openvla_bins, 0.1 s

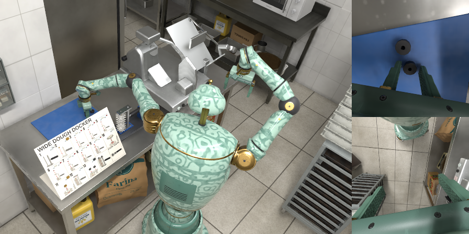R 304 -133 1650, -11 70 71, -91 -36 21, 110. L -543 -19 2020, -11 70 70, 41 68 -61, 36. Base. Camera 1498, 11 -70 -71

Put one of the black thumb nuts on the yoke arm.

128 128 128 128 128 128 255 128 129 129 128 129 129 84 128 128 128
